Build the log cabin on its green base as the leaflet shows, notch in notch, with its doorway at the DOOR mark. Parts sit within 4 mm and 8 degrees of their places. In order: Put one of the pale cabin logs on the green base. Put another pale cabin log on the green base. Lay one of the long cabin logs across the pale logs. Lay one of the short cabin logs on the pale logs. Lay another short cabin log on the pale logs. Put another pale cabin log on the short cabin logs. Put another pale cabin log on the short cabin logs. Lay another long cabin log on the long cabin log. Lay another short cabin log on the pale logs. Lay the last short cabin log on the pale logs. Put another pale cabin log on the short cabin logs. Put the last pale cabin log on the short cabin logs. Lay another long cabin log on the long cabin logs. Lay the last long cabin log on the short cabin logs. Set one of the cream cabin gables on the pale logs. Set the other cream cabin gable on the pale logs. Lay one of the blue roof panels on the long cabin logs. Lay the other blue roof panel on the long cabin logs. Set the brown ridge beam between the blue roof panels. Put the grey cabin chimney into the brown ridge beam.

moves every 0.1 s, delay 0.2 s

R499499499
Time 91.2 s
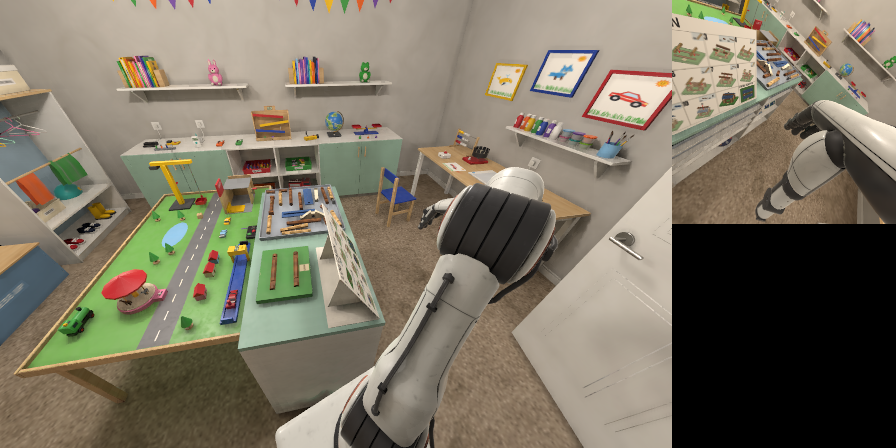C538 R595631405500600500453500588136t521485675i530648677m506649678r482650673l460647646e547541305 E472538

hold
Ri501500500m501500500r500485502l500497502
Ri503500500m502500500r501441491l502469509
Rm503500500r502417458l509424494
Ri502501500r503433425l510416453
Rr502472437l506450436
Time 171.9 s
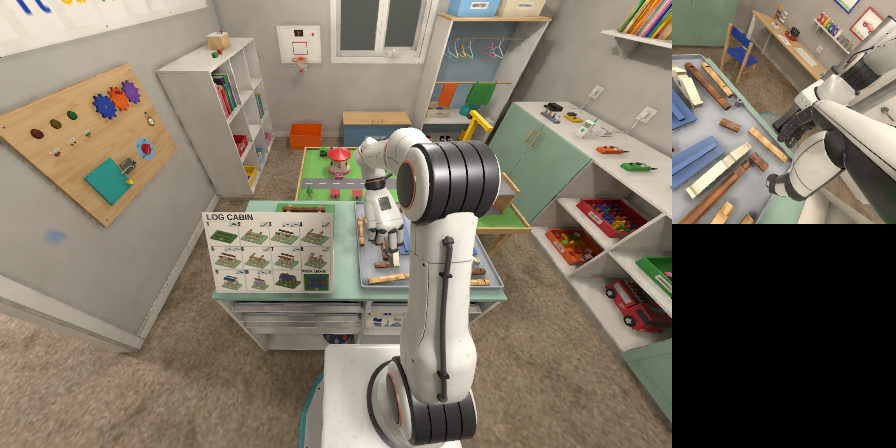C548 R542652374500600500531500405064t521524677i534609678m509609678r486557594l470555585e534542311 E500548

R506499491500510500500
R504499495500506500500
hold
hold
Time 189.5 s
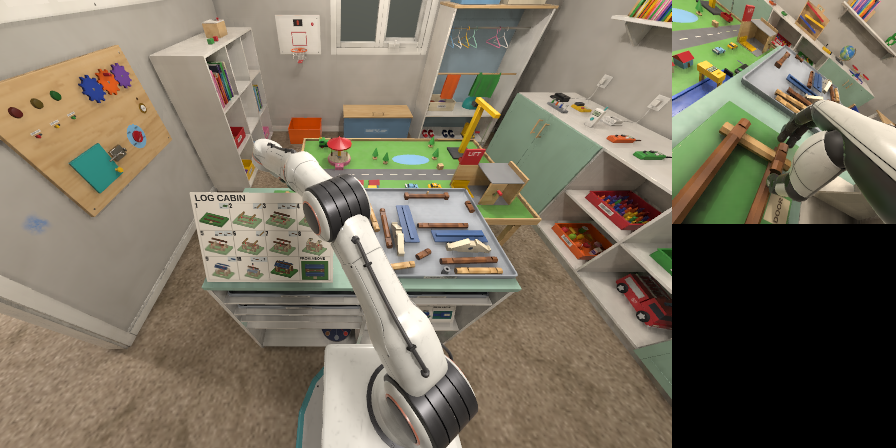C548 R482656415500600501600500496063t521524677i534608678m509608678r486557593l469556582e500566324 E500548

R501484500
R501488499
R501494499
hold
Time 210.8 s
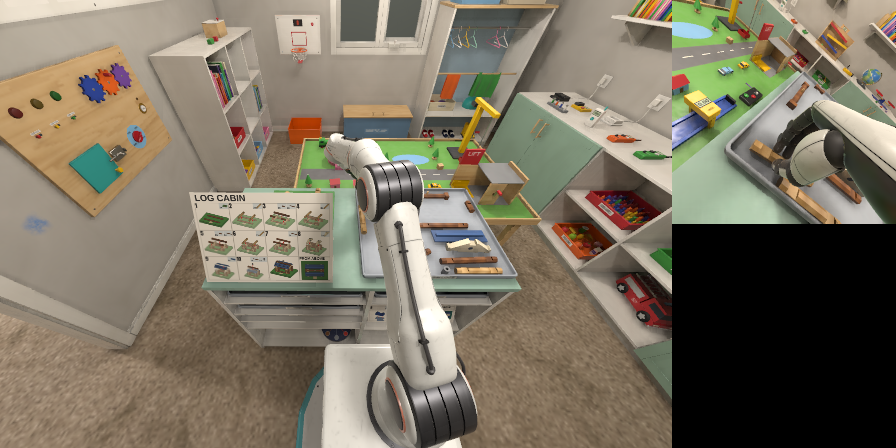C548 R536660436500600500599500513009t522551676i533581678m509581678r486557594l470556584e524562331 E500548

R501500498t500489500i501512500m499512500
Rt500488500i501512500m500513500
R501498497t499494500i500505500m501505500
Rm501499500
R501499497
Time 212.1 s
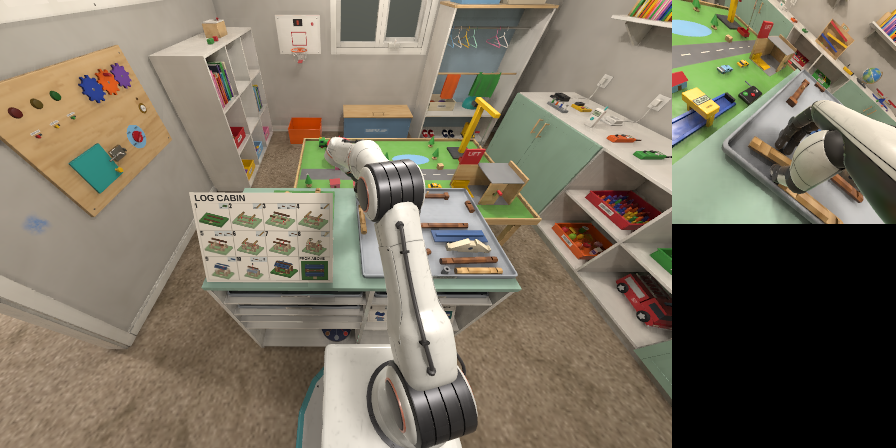C548 R536663435500600500599500513029t522541676i534592678m509592678r486557594l470556584e524562330 E500548

R501499499
Rt500504500i500496500m500495500
hold
Rt500504500i500496500m500495500
Rt500504500i500496500m500495500
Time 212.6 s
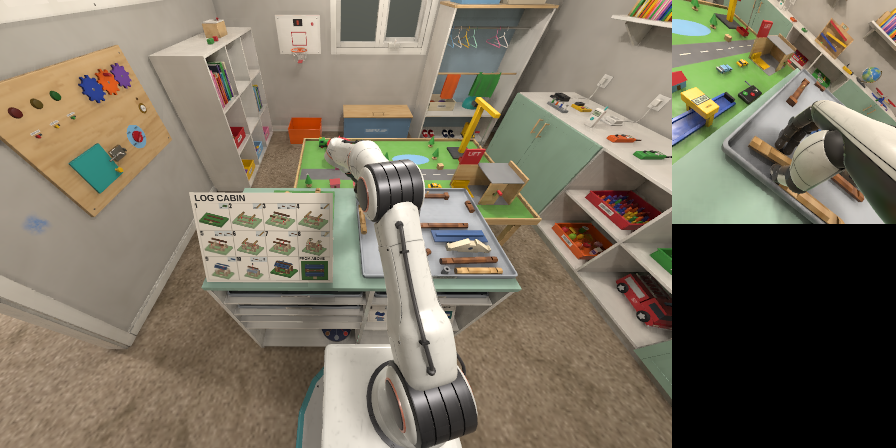C548 R536663435500600500599500512027t522542676i534591678m509590678r486557594l470556584e524562330 E500548

Rt500499500i500496500m500495500
Ri500495500m500500499
Rt500506499i500499500m500498499r500500499
Rt501513497i499499499m500496498r500500496l501500497
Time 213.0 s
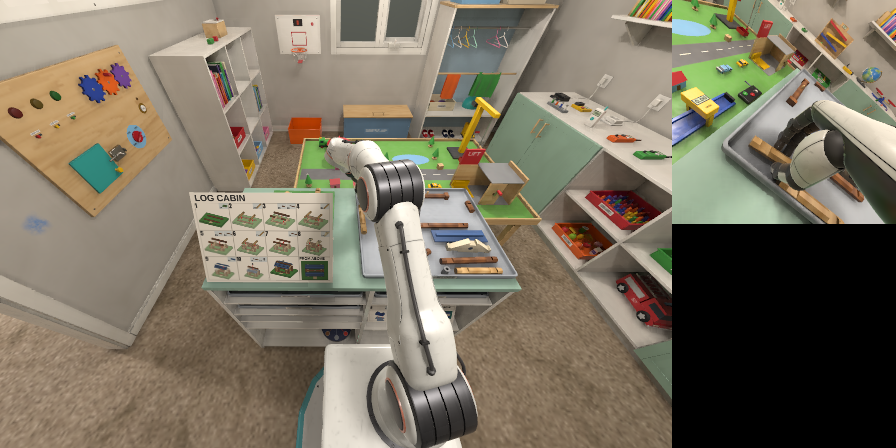C548 R537663435500600500599500512020t522544677i534586678m509585679r486557594l470556584e524562330 E500548

Rt501517496i499497498m499493498l501501496
Rt501514496i499495498m499493497r500500496
Ri499493498m499492497r500500496l501501496
Rr500500496
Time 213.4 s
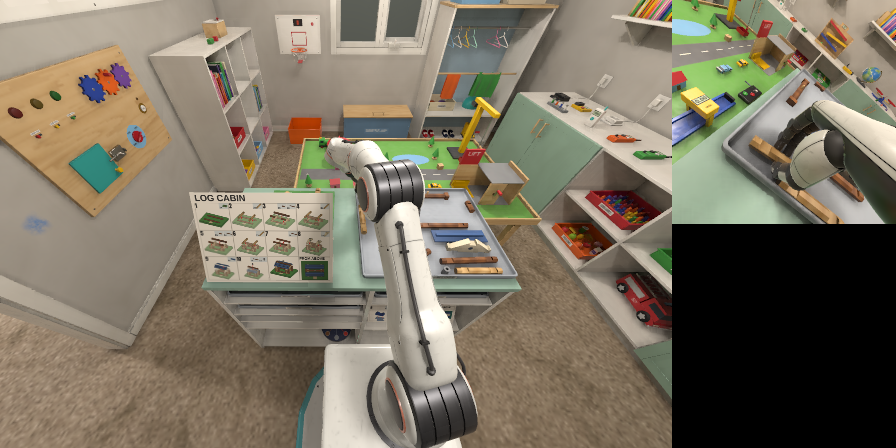C548 R536663435500600500599500512018t522547676i533586678m509585678r486557590l470556581e524562330 E500548

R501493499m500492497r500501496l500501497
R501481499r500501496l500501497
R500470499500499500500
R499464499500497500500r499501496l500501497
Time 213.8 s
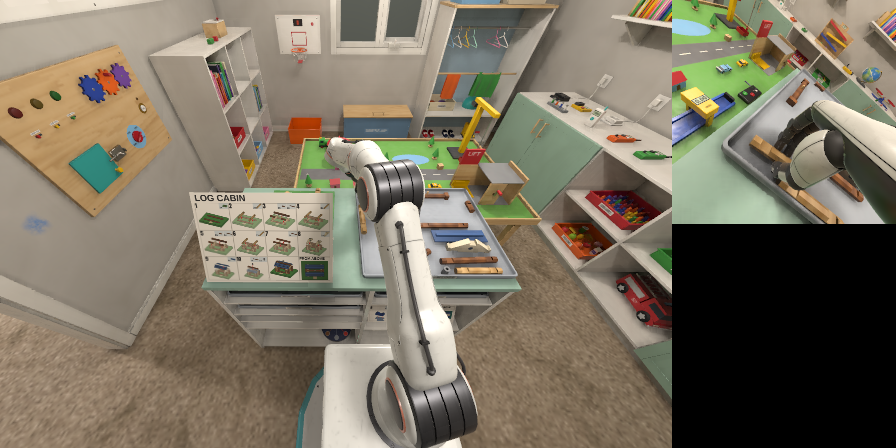C548 R537662434500600500599500512017t522547676i533585678m509584678r486557586l470557577e524561330 E500548

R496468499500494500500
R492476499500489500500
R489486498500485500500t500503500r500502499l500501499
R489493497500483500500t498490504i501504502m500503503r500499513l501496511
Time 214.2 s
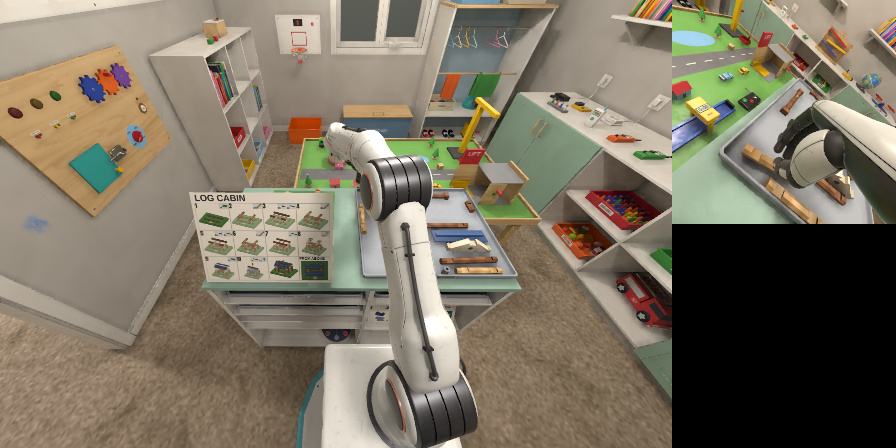C548 R536650435500600500599500516005t522554674i533581677m509580676r486558581l469559574e524556326 E500548

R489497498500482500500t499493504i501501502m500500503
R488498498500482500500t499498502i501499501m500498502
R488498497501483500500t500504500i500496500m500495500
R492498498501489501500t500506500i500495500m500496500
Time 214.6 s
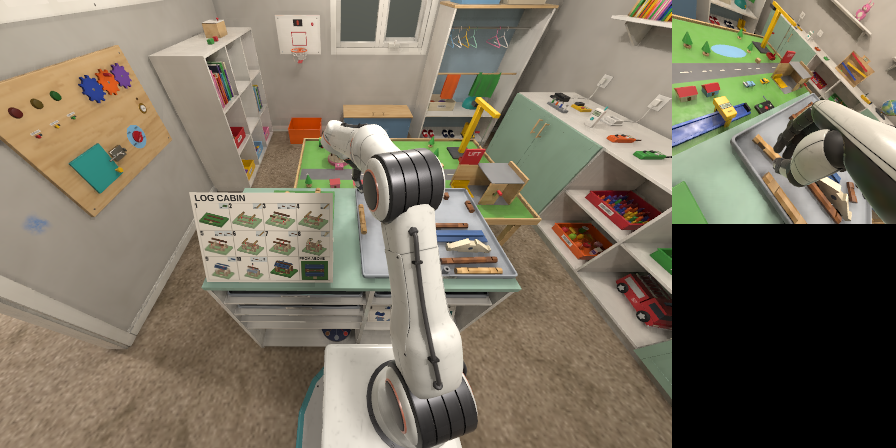C548 R531645434501600500592500538005t522554675i533582677m509579677r486557588l470556580e525550319 E500548

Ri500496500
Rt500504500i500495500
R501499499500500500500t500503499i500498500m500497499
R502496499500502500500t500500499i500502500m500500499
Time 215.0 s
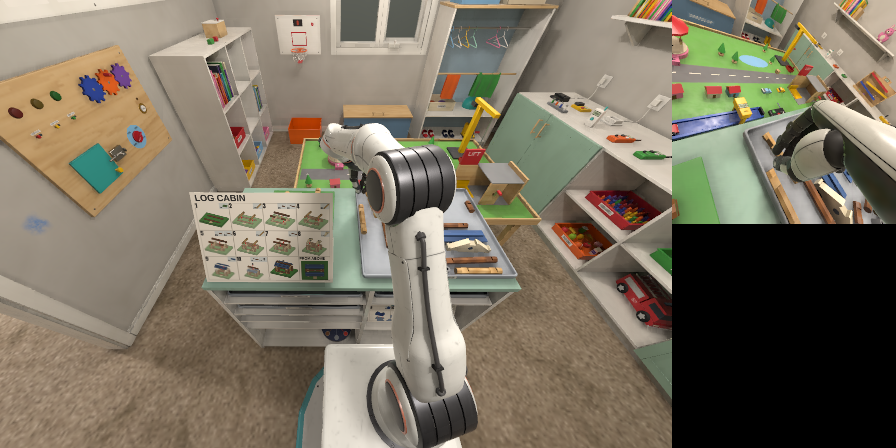C548 R527644434500600500583500556000t522558677i534576678m509574678r486557593l470555584e525547316 E500548

R505492499500504500500t500492500i500508500m500508500
R510496499500509500500t500486500i500513500m500513500
R515504499500513500500t500486500i500513500m500515500
R517510499500515500500t500491500
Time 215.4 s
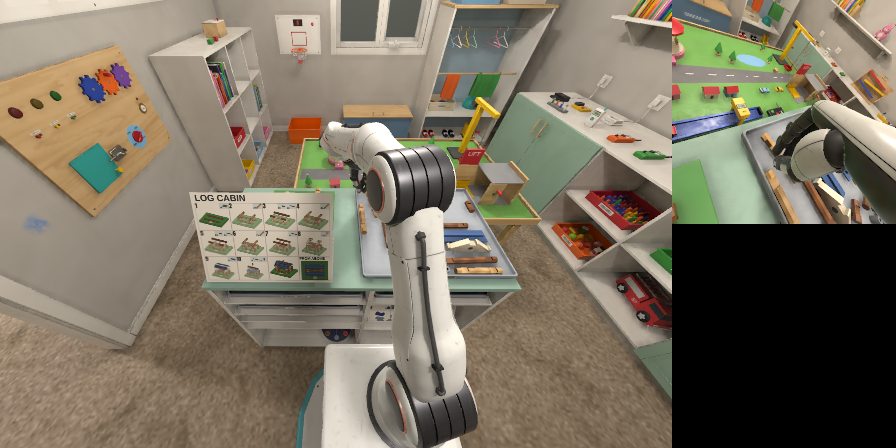C548 R528643434500600500584500554000t522557676i534578678m509576678r486557593l470555584e525547316 E500548

R518511499500517500500
R517510499500516500500
R517510499500516500500
R515509498500514500500
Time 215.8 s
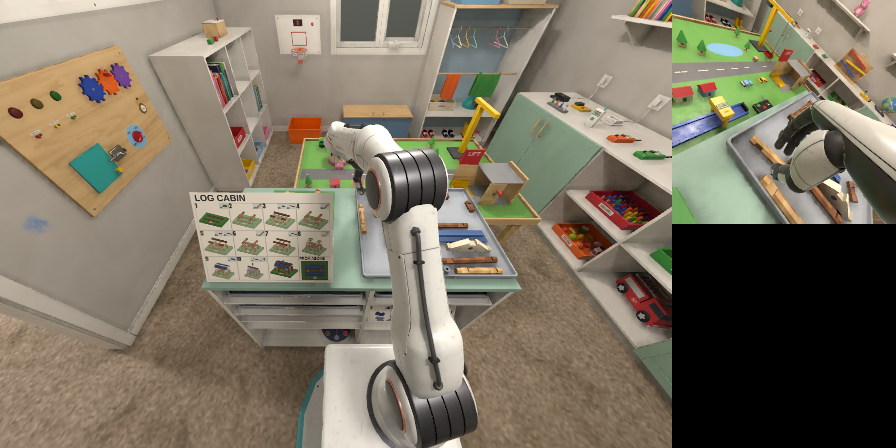C548 R535646434500600500594500533026t522543676i534590678m509590678r486557593l470555584e526551321 E500548

R511506498500510500500
R507503499500505500500
hold
hold
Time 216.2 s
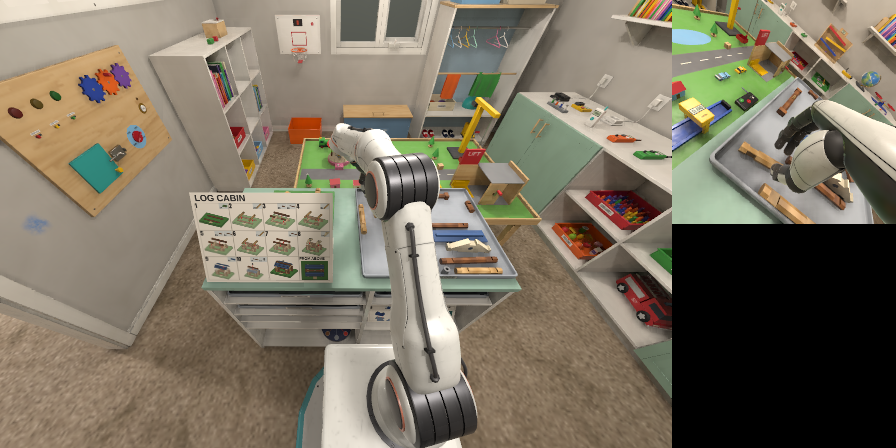C548 R541650433500600500599500513027t522542676i534591678m509591678r486557593l470555584e526556326 E500548

hold
Rt500504500i500496500m500497500
Rt500505500i500495500m500496500
Rt500505500i500495500m500496500
Rt500504500i500495500m500496500
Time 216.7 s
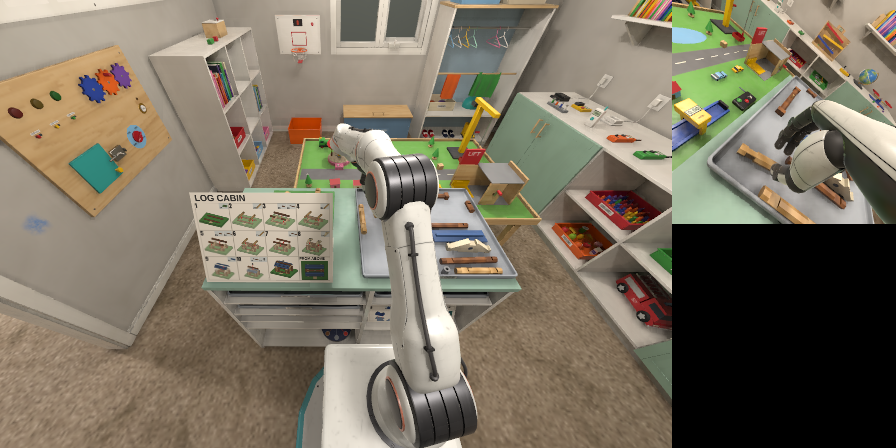C548 R541651433500600500599500512025t522543676i534590678m509590678r486557593l470555584e526556326 E500548

Rt500504500i500495500m500496500
Rt500504500m500496500
Rt500503499i500498499m500499499
Rt499499500i500499500m501500500
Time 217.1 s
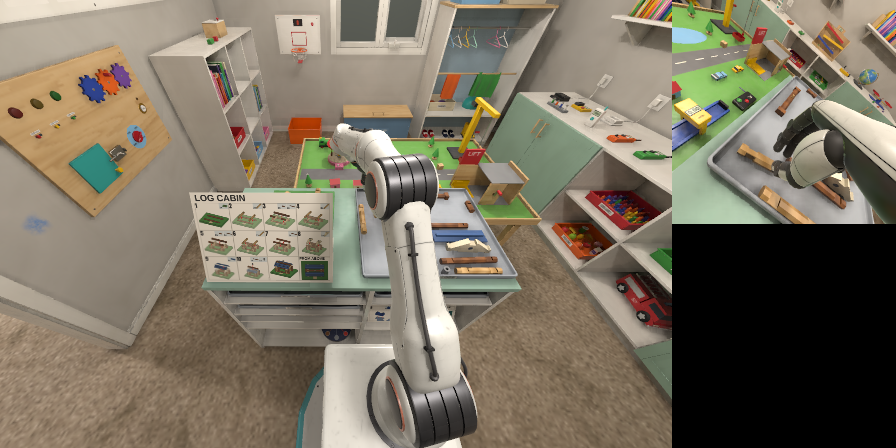C548 R541651433500600500599500512013t522549676i534583678m509584678r486557593l470555584e526556326 E500548

Rt500501500i500499500m500499500
Rt500506498i499497499m500497499r500500497l500501498
R499501499500500499500t501512497i499494498m499494498r500500496l501501496
R494507498500499497500t500498501i500501501m500501501r500500501l500500501
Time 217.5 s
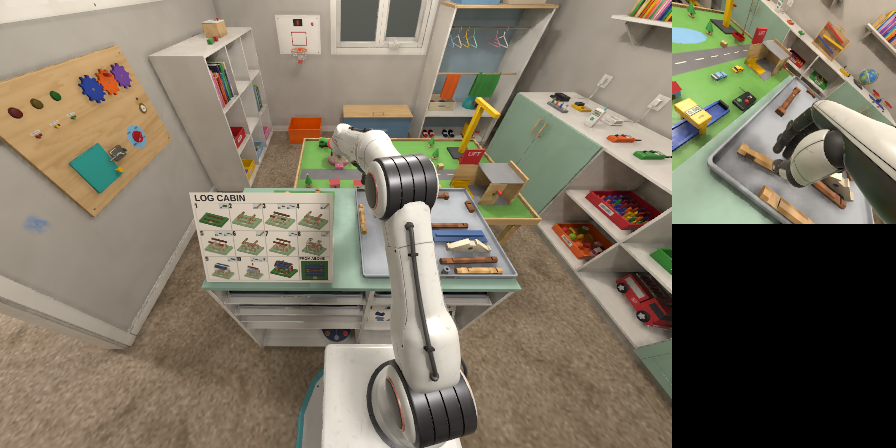C548 R541651433500600500599500512008t522552676i534580678m509582677r486557593l470555584e526556326 E500548

R490513497500498496500t500498501i500501501m500501501r500500502l500500501
R491515498501498496500t499493502i501504501m500502501r500500503l500500503
R493513498501498496500
R495509498
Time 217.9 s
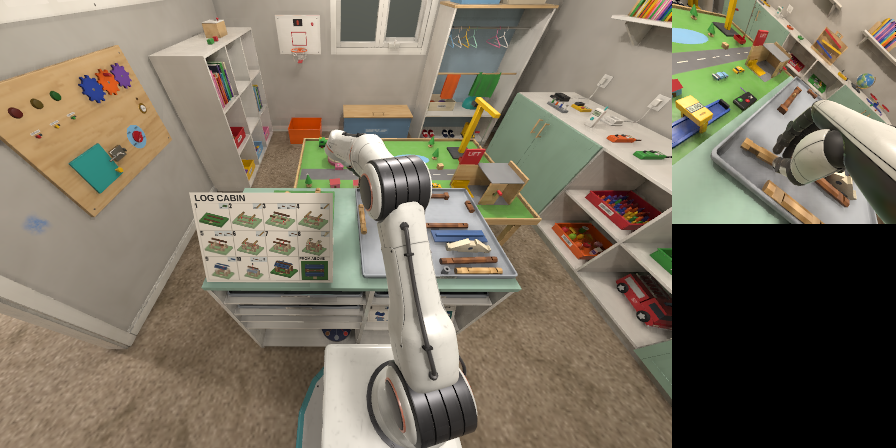C548 R539654433503600500599497514004t522555676i533579678m509581677r486557593l469555584e524558327 E500548

R494504498
R493501498
R492501497
R493499498
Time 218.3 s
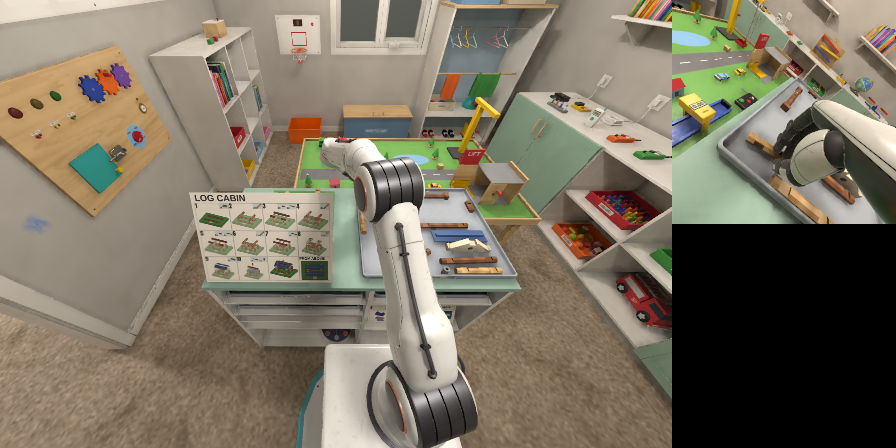C548 R536658433507600501599493515008t521552677i534581678m509581677r486557594l469556585e522559328 E500548

R496494498i500501500
R498486498
R500483499
R501489499
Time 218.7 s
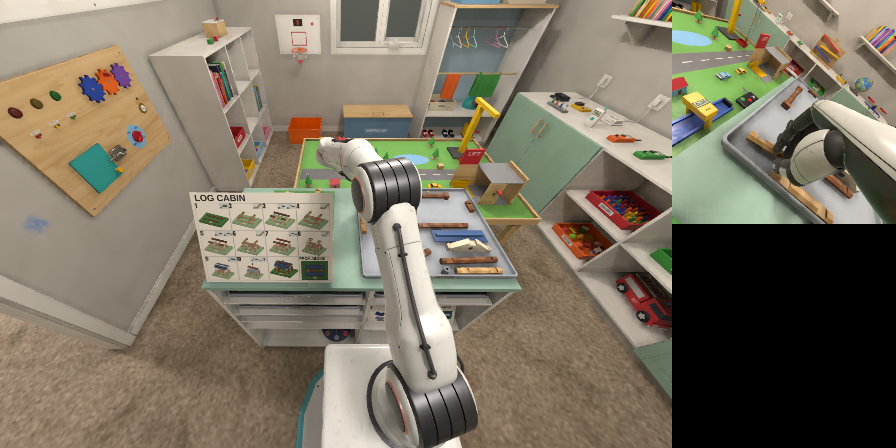C548 R533657432507600501599493515008t521552676i534581678m509581677r486557594l469556585e521559327 E500548

R501497499
hold
hold
R501494500500497500500
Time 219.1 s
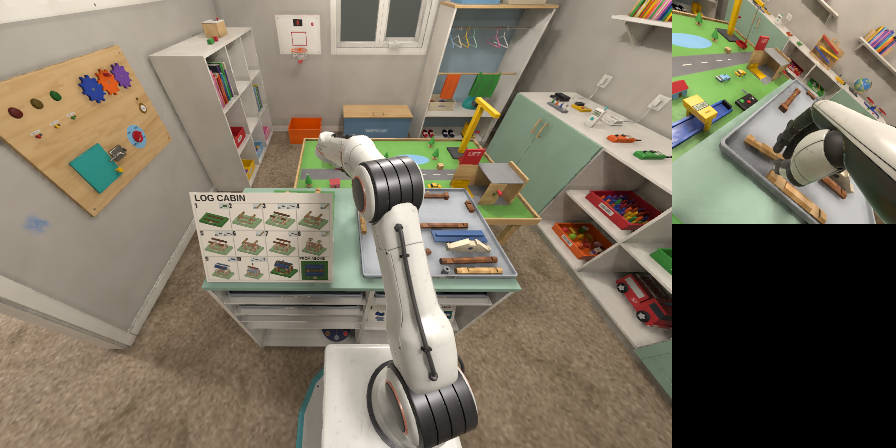C548 R533653432507600501599493515008t521552677i534581678m509581677r486557594l469556585e521558326 E500548

R501489502500493500500
R502490504500489500500
R503496506500485500500
R503500507500482500500
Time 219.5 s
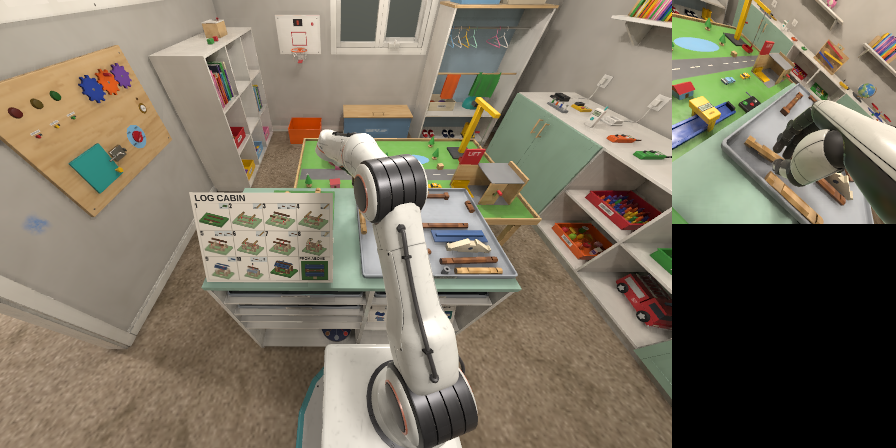C548 R533651433507600501598493520008t521552677i534581678m509581677r486557594l469556585e522556325 E500548

R503499507501482501500
R503499507501482501500
R502499507501482500500
R502499507501482500500
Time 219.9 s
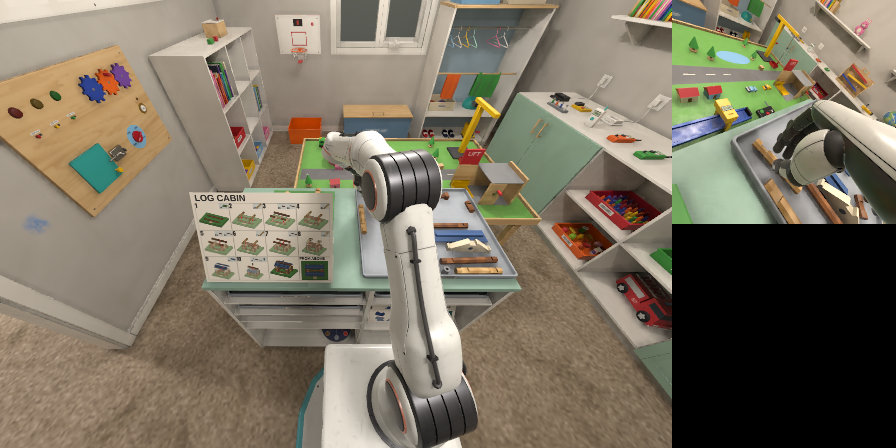C548 R534650437506600502588493547008t521552677i534581678m509581677r486557594l469556585e524552321 E500548

R503499507501482501500
R503499507501483501500
R503500507501483500500
R503499507501482501500
